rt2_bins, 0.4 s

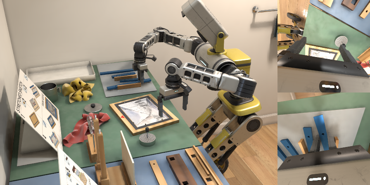R 406 -238 27, 0 0 -100, -15 99 0, 24. L 391 345 149, 0 -1 -100, 98 22 0, 110. Base. Camera 797 1600 933, -18 -87 -47, -98 22 -3

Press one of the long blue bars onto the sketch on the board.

0 126 157 159 128 128 100 255 128 128 128 128 128 128 0 128 128 128
